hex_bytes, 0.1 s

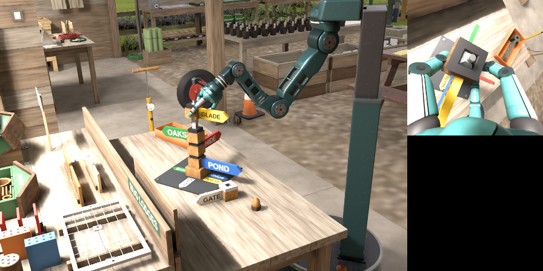R -48 579 1737, -53 76 36, 55 -1 83, 45, tips 0 -60 155, 14 8 154, -14 8 154. Base. Camera 892, -2 38 93, 100 5 0

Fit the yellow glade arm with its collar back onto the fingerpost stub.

79C805877800800800CB5800800800800800800800800800800800800
